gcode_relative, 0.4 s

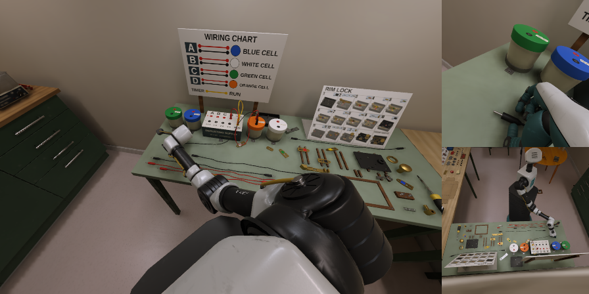R 647 -208 5, 17 22 -96, 81 -58 1, 11, tips 18 28 106, 18 65 107, 6 43 74, -10 40 66, -22 39 60. Base. Head -38 50. Camera 57 -50 657, 50 -39 -77, -61 -79 0

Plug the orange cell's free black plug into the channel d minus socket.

G91 G1 X0.0 Y0.0 Z-4.4 A0.1 B0.1 C0.0 S2.1
M100 (thumb) 0.4 1.6 0.3
M100 (index) -0.8 0.0 0.5
M100 (middle) 1.2 -0.1 -0.6
M100 (ring) -1.0 0.0 -0.2
M100 (little) 0.8 0.0 -0.3
